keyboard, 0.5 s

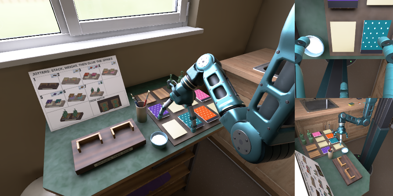R 129 437 464, 0 100 0, 100 0 -3, 148, tips 0 -84 153, 73 42 153, -73 42 153. Base. Camera 551, -1 59 81, 100 2 0

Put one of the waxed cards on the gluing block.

> f43 s2 x33 thumb 0 14 0 index -16 -9 0 middle 16 -9 0
